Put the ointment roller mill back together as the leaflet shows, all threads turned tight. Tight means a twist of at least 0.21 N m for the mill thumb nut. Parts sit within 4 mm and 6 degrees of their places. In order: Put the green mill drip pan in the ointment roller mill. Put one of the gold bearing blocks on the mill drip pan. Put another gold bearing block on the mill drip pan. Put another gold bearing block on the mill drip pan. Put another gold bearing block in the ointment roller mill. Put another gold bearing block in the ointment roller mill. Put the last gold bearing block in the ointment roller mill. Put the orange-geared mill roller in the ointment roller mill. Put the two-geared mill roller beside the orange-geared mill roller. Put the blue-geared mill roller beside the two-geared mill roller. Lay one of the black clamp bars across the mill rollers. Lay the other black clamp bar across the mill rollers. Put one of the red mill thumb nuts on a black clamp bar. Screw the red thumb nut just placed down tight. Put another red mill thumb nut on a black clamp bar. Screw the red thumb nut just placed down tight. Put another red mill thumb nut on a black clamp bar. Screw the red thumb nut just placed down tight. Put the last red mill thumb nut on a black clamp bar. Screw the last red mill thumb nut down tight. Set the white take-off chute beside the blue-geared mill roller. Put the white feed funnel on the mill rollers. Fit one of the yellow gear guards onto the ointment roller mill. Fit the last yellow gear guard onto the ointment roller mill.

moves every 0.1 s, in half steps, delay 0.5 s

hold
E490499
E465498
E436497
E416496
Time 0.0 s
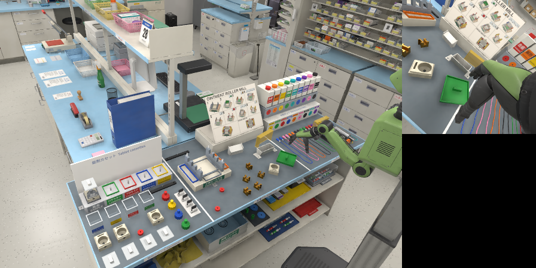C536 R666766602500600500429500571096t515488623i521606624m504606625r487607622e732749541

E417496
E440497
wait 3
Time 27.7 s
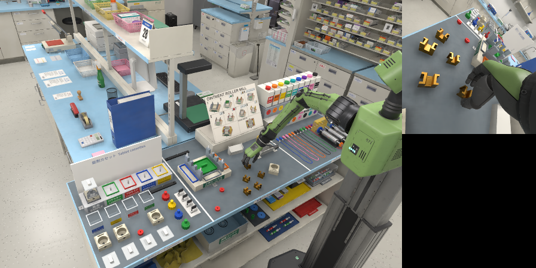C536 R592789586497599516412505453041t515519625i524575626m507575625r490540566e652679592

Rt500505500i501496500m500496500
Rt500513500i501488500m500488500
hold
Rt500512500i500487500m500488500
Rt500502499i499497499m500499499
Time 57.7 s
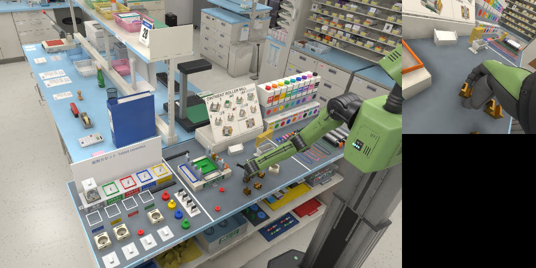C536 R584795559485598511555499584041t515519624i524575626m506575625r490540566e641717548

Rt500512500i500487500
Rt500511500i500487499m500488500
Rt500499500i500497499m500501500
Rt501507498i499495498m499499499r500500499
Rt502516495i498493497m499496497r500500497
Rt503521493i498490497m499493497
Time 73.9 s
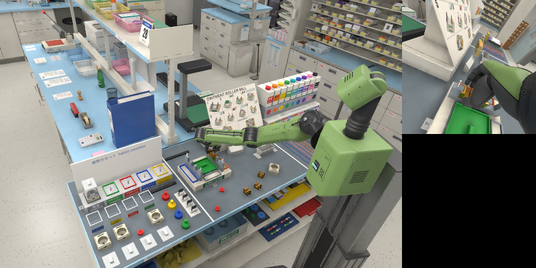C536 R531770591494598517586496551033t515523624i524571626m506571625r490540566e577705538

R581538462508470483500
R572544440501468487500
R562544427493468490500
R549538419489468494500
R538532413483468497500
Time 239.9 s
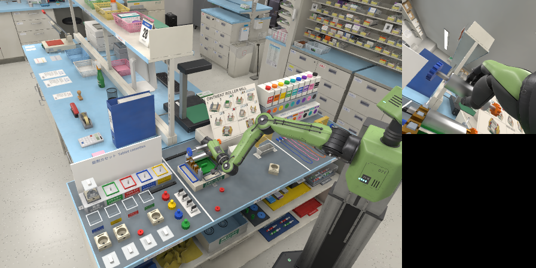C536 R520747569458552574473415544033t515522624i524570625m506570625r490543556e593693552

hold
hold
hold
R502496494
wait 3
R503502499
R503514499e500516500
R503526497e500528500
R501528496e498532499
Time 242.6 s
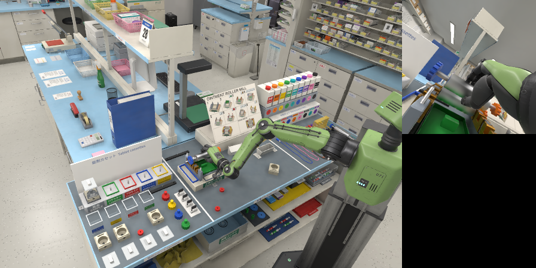C536 R521764570458563565466423553033t515522624i524570625m506570625r490543556e596703554

R501498498
R501500498
hold
R501500498e500506500
R503504497e500510500
R501504496e500510500
R501504498e500508500
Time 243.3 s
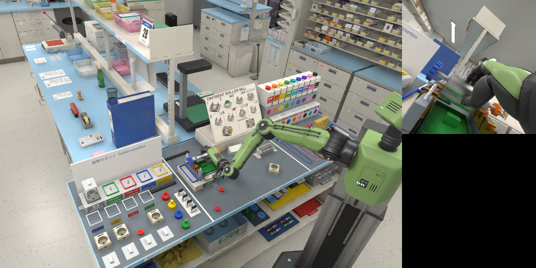C536 R521764570458563565466423553033t515522624i524570625m506570625r490543556e596703554

R501504498e500510500
R503506499e500510500
R503506497e500510500
R503506497e500512500
R501508496e500512500
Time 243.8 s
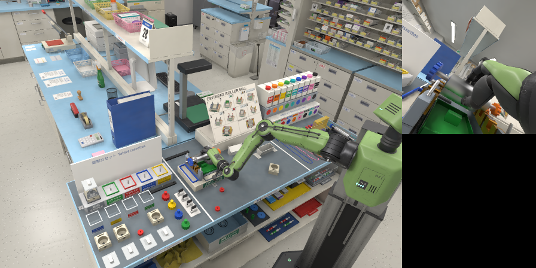C536 R521766570458563565466423553033t515522624i524570625m506570625r490543556e596705554

R501508498e500512500
R501508498e500512500
R501506498e500512500
R501506498e500512500
R501506496e500512500
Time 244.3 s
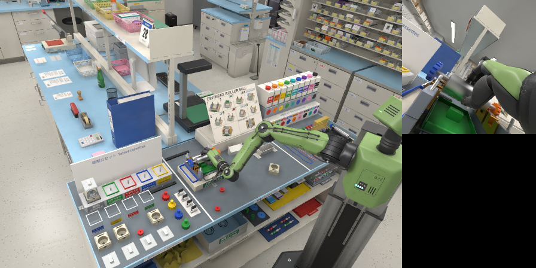C536 R521768570458563565466423553033t515522624i524570625m506570625r490543556e596707554

R501508496e500512500
R501508496e500512500
R501508496e500510500
R502506494e500508500
R500506494e500508500
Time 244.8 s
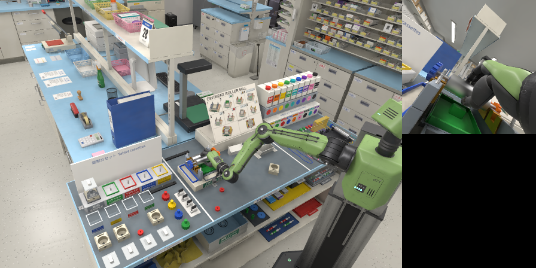C536 R521771570458563565466422553033t515522624i524570625m506570625r490543556e596710554

R502504494e500506500
Re500506500
R502500494
hold
hold
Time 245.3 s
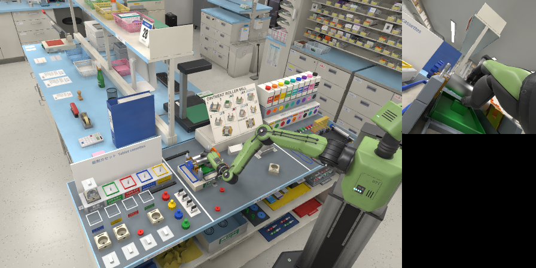C536 R521773570458563565467422554033t516522624i524570625m506570626r490543556e596712554

hold
R503496497
hold
R503496497500500500500
hold
R503494499
hold
R503496497
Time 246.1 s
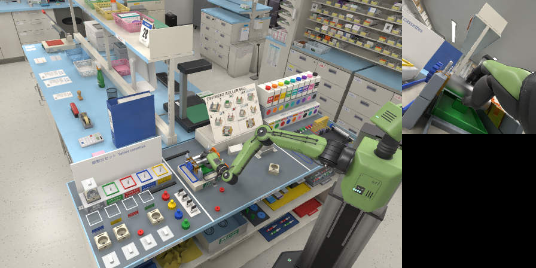C536 R521774570458563565466423553033t515522624i525570625m506570626r490543556e596713554

hold
hold
hold
hold
R501498498t502523494i498489498m500490497
Rt499500500i500499500m500499500
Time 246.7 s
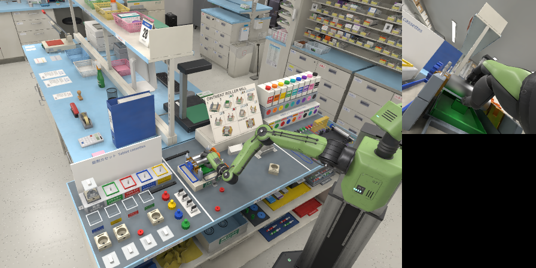C536 R521774570458564565466423554033t515522624i525570625m506570626r490543556e596712554

Rt500499500i500502500m500501500
Rt500498500i500503500m500503500
Rt501498500i500504500m500504500
Rt500495500i500506500m500506500r500499502
Rt500497500i500504500m500504500r500498506
Rt500499500r500497507
Rt500502500r500498506
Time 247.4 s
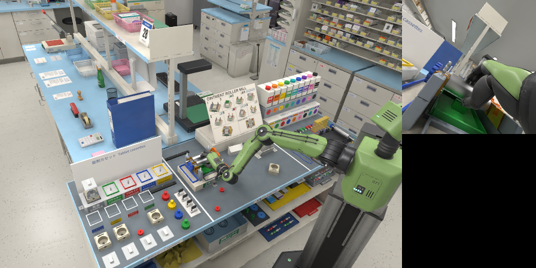C536 R521774570458564565466423554037t515519625i524571625m506571626r490543556e596712554

Rr500499504
Ri499500500r500500503
hold
hold
R505494489504502501500
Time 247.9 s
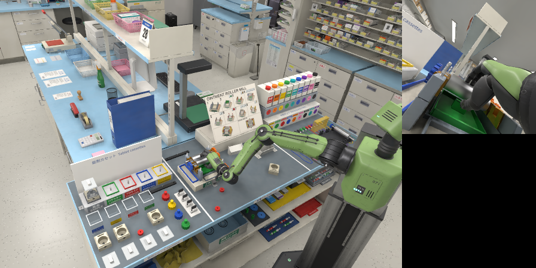C536 R521773570458564565466423554047t515515625i524577625m506577626r490541562e596712554

R510486480505502504500
R513474473507502504500
R515462473511504505500
R510446482516508509500
R502434492520512510500t500496500i500504500m500504499
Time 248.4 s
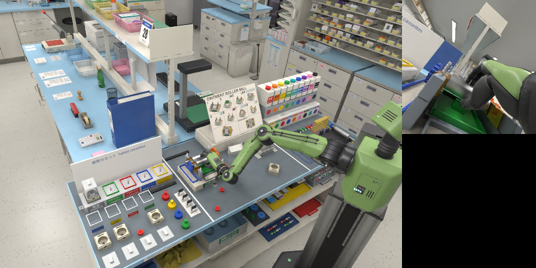C536 R521773570458564565466423554045t515517625i523577625m506577626r490540566e596712554

R499436497518514510500
R498448499514514509500
R500470500
R502488501504502501500
hold
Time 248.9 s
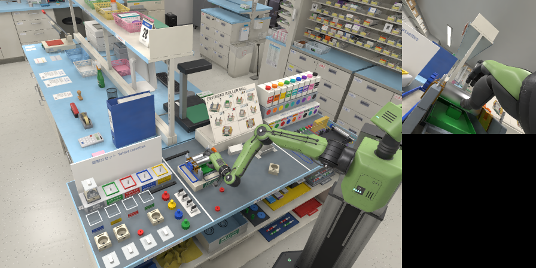C536 R524765565458555572472417548045t515517625i523577625m506577626r490540566e594710552

hold
hold
hold
R500496500
R500482500e500482500
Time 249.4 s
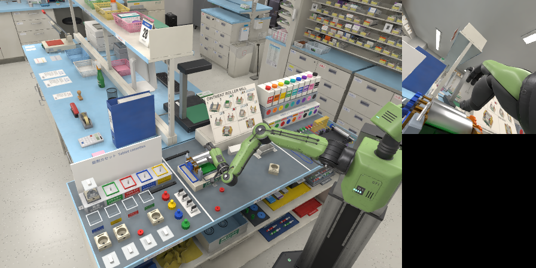C536 R524754565461545581481411540052t515513625i523581625m506581625r490540566e592707550

R501464498e500466500
R503450499e500456500
R502446501e498452499
R502446501e498454499
R502452501e500456500
R502464501e501460503
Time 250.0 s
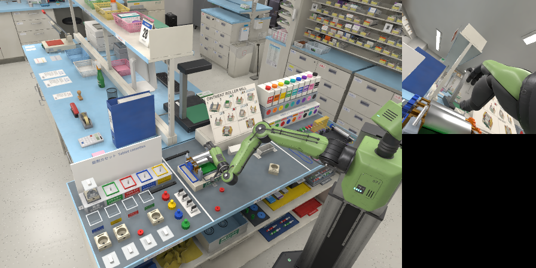C536 R524752565461545581480411540052t515513625i523581625m506581625r490540566e592706550

Re501478503
R502496501
hold
hold
hold
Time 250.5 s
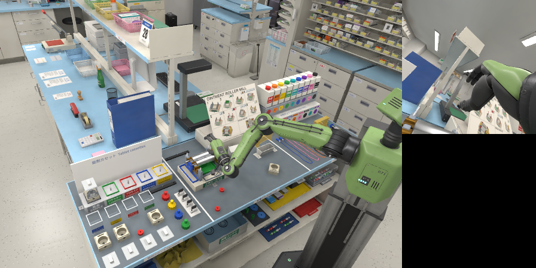C536 R524738565461544581481410540052t515513625i523581625m506581625r490540566e591693550

hold
B499500497
B498500491
B497500482
B495500474
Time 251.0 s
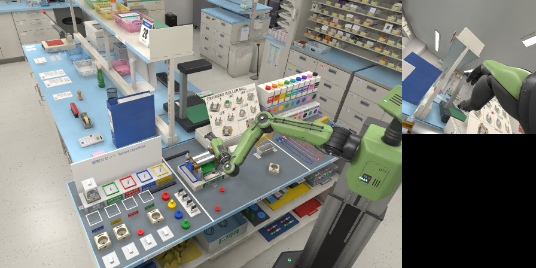C536 R524737565461545581480411540052t515513625i523581625m506581625r490540566e592691550

R501500502 B494500467
B492500461
R503500503 B491500454
B490500448
B489501441
B488501436
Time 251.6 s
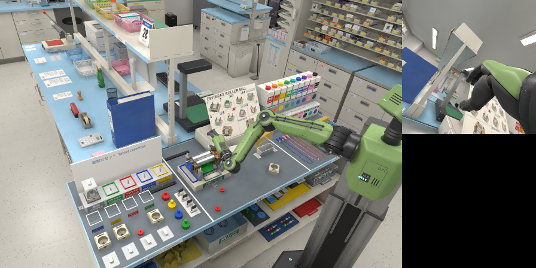C536 R530737576466545583483411541052t515513625i523581625m506581625r490540566e598691559

R502498502 B487501432
B486501429
B485501424
B484501420
B484501418
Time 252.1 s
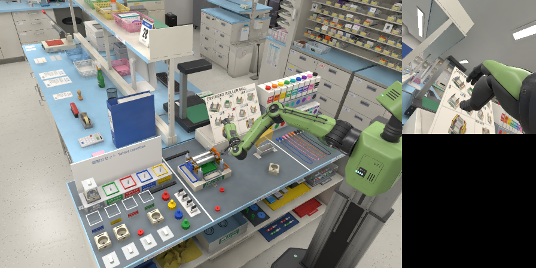C536 R554738610482545588491411544052t515513625i523581625m506581625r490540566e619691582

R502498500500502500500 B484501416
B484502414
R501498497500500500500 B483502414
B483502415
B484502417
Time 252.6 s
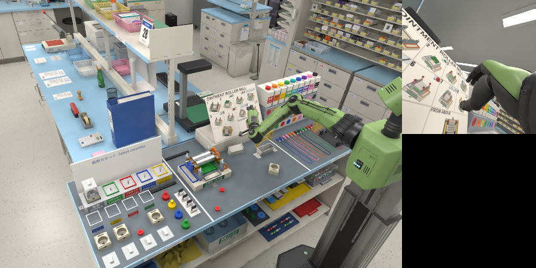C536 R601738651507545589503410544052t515513625i523581625m506581625r490540566e656691606

B484502418
B484502420
B485502423
B486501426
B487501430
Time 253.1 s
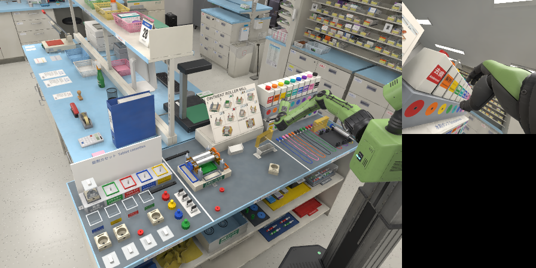C536 R659738677533545583516411542052t515513625i523581625m506581625r490540566e694691618

B487501434
B488501439
R498498499 B489501445
B491501451
B492501457
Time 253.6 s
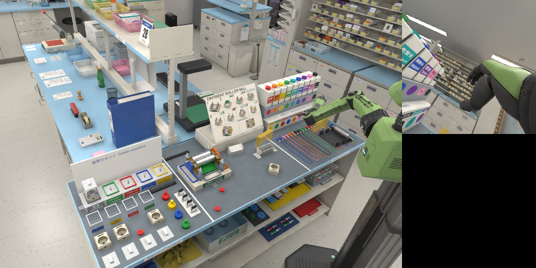C536 R729738686557545569528411534052t515513625i523581625m506581625r490540566e748691618

R496498500 B494501464
B495501471
B496501478
R498500499 B497501486
R496500500 B499501493
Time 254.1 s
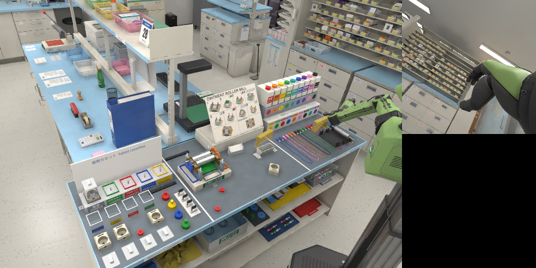C536 R771737680570545556535411528052t515513625i523581625m506581625r490540566e773691611

hold
R497498501500500500500
hold
R501500498
R501500498
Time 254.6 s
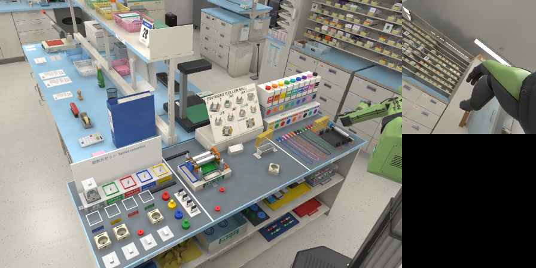C536 R792737674575545549537411525052t515513625i523581625m506581625r490540566e787691605

hold
hold
R492512503497502507500 B500500500
R486526507491502515500
R480538515486506524500
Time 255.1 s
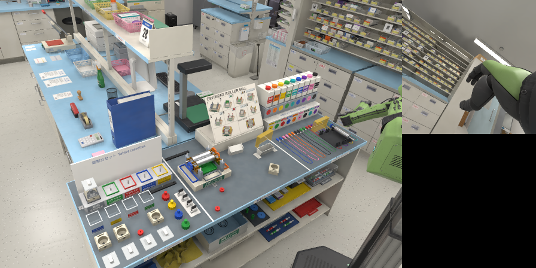C536 R792737674575545549537411525052t515513625i523581625m506581625r490540566e787691605

R475544519482508529500
R471550524480510533500
R468552525478508532500
R464554525479506530500
R460556523479506530500
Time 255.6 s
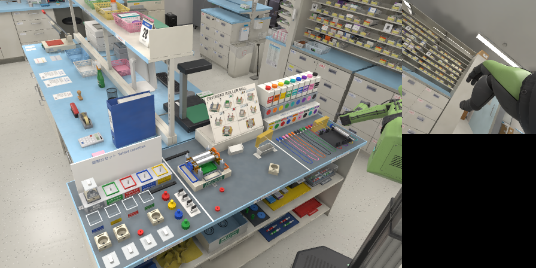C536 R790742676570555544547417529052t515513625i523581625m506581625r490540566e787696604

R458554518482506529500
R456546513484506525500
R463534507489504519500
R471524504493504514500
R484514501
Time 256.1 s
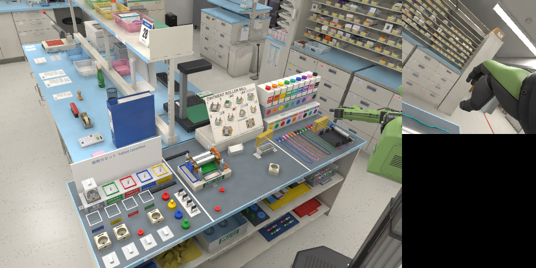C536 R781756681556578528569438538052t515513625i523581625m506581625r490540566e782708602

hold
R498500499500500500500
hold
hold
hold
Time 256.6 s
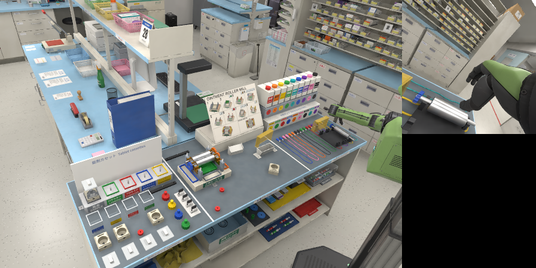C536 R771766683540590515581457540052t515513625i523581625m506581625r490540566e770718603

hold
hold
R504498502
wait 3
R501504498
R501516498e500516500
R500528500e500530500
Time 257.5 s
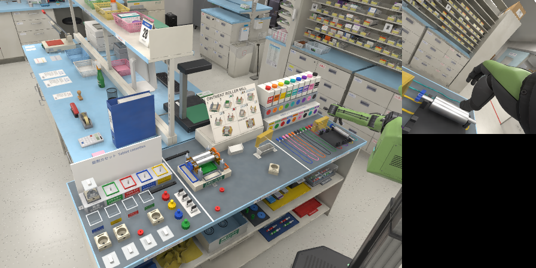C536 R772766683540590515581457540052t515513625i523581625m506581625r490540566e770718603

R497528501e500532500
R499516502e500518500
R500504500
hold
hold
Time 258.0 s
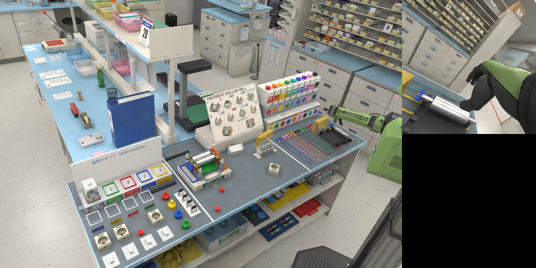C536 R772769683540590515581457540052t515513625i523581625m506581625r490540566e770719603

hold
hold
hold
hold
hold
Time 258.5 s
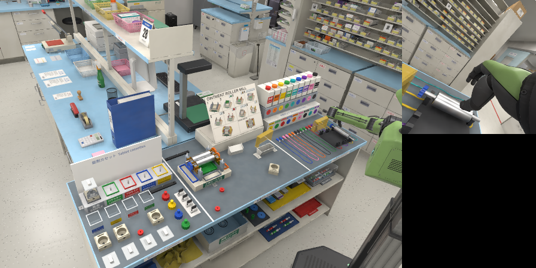C536 R772772683540590515581457540052t515513625i523581625m506581625r490540566e770723603

hold
R498502499
R498516499499498502500
R501532498500496504500
R501548498501494507500
R501558498500494509500
R506560501499494511500
R511552505498496508500
